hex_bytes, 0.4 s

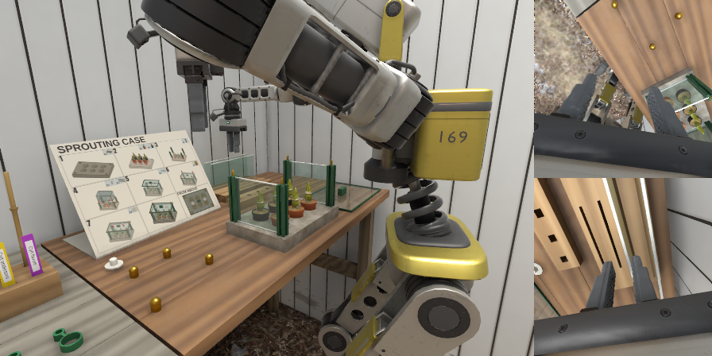R -136 183 1195, 1 100 -1, -76 1 65, 22. L -115 32 520, 0 100 0, -13 0 99, 64. Base. Camera 1156, -1 25 97, 100 2 0

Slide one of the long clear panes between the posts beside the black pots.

80083D85381080B7A2C698008008008008008006A0800800800
